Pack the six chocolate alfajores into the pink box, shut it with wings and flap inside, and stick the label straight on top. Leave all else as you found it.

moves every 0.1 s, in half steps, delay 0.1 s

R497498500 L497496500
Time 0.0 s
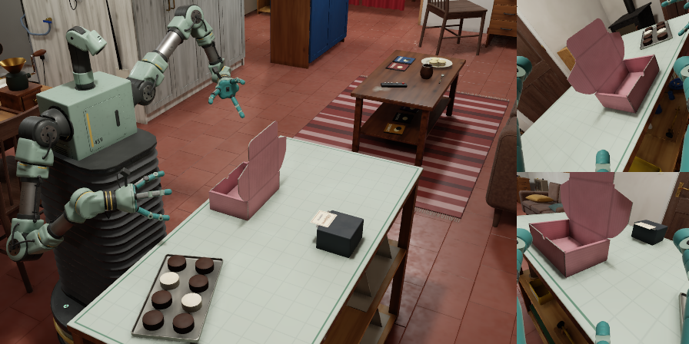C530 R425736625595507530525540412142t500418647i571541647m429541647e313774609 L473713759522507403403498477142t500582647i571459647m429459647e431645807

R497494500 L497494500
R497484500e502488499 L497484500e502488499
R497470500e500472500 L497470500e502474499
R497454500e500456500 L497452500e502456499
R497440500e503446497 L497438500e499444498
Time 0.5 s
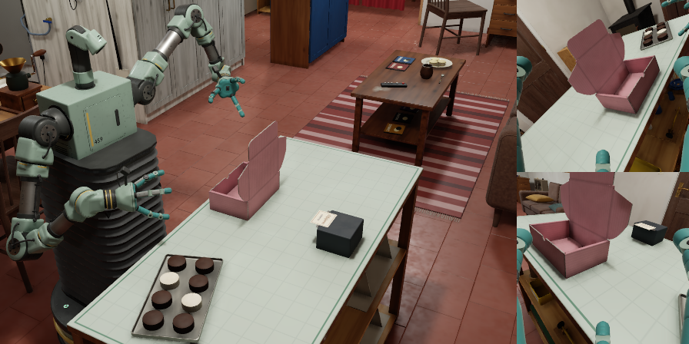C530 R425734625595507530525540412142t500418647i571541647m429541647e313771609 L473711759522507403403498477142t500582647i571459647m429459647e431642807

R497430500e508440494 L497430500e496436495
R497432500e506440495 L497432500e497438497
R497436500e503442497 L496436498e500440497
R497440500e502442499 L496438498e502442499
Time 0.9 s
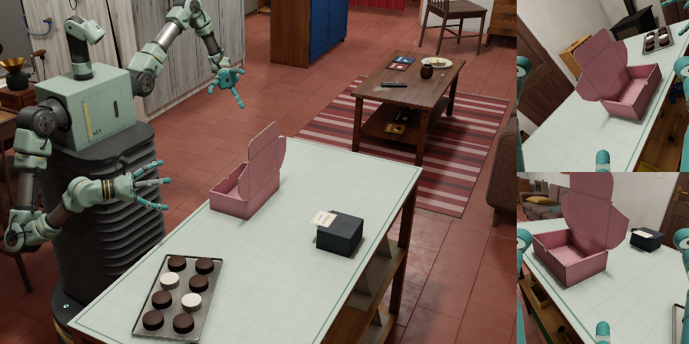C530 R425725625595507530525540412142t500418647i571541647m429541647e314764608 L473702759522507403403498477142t500582647i571459647m429459647e430634806

R497440500e502442499 L497440500e502444499
R497442500e500444500 L497442500e503446500
R497442500e501444502 L497444500e503446500
R497444500e500444503 L497444500e503446500
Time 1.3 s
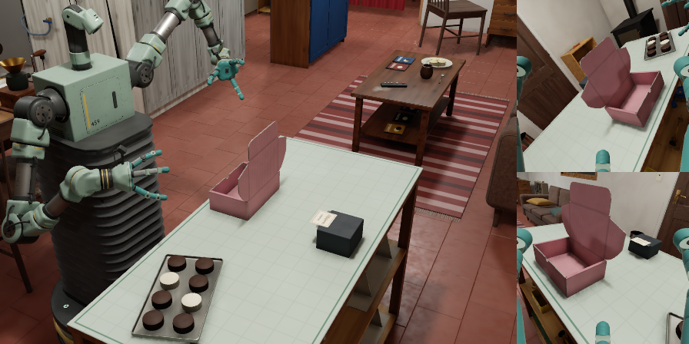C530 R425716625595507530525540412142t500418647i571541647m429541647e314755608 L473693759522507403403498477142t500582647i571459647m429459647e430625806

R497442500e501444502 L497440500e503444500
R497442500e500442500 L497440500e501444502
R497440500e500442500 L497440500e501444502
R497440500e500442500 L497440500e503444500
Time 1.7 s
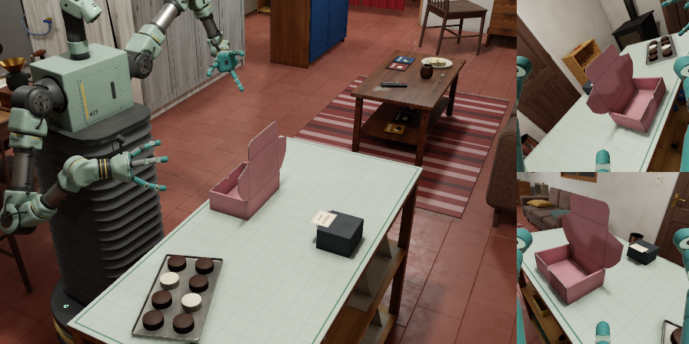C530 R425707625595507530525540412142t500418647i571541647m429541647e314746608 L473684759522507403403498477142t500582647i571459647m429459647e430617806

R497446500e498444504 L497444500e504446502
R497456500e495450509 L497456500e508456504
R497472500e496466508 L497470500
hold
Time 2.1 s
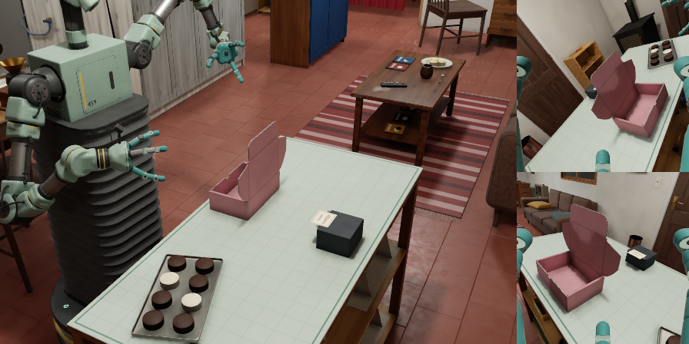C530 R425698625595507530525540412142t500418647i571541647m429541647e313736609 L473675759522507403403498477142t500582647i571459647m429459647e431607807

hold
hold
hold
L493496498
L491496495499504496500
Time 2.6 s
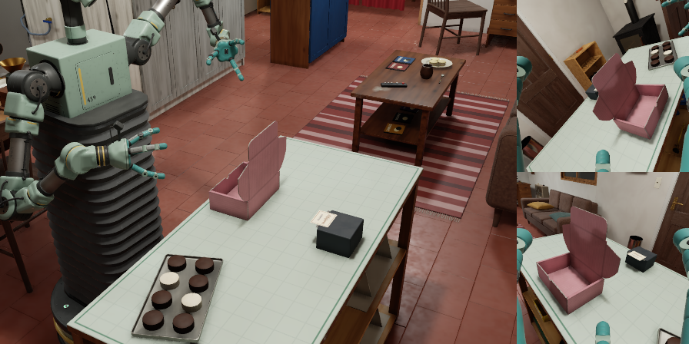C530 R425698625595507530525540412142t500418647i571541647m429541647e313735610 L473674759522507403403498477142t500582647i571459647m429459647e431607807

L485498491498508488500
L479500486498514481500
L471502480497520474500
L461502475493528467500
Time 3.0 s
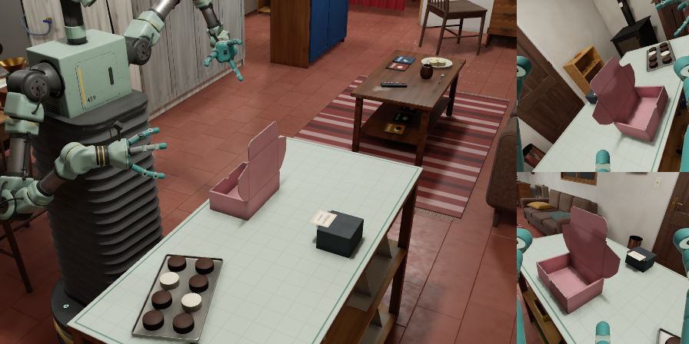C530 R425698625595507530525540412142t500418647i571541647m429541647e313735610 L471675757518505402402504482142t500582647i571459647m429459647e430608808

L455504470492534458500e501542530
L448506468488540448500e502550532
L443508464485544437500
L436512462482548427500
